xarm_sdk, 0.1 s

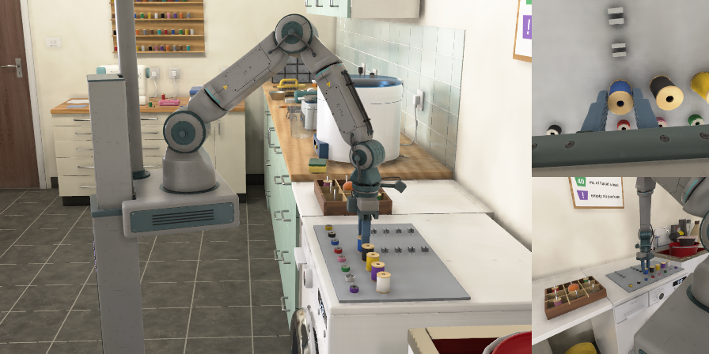R 461 -277 43, 0 0 -100, -24 -97 0, 30. Base. Camera -198 -1643 624, 27 93 -27, 96 -28 0
arm.set_servo_cartesian([460.9, -276.6, 42.9, 179.8, 0.1, -13.9])
arm.set_gripper_position(230)
base.move(0.0, 0.0, 0.0)

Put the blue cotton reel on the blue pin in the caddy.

arm.set_servo_cartesian([461.9, -273.9, 74.6, 179.8, 0.0, -14.0])
arm.set_gripper_position(153)
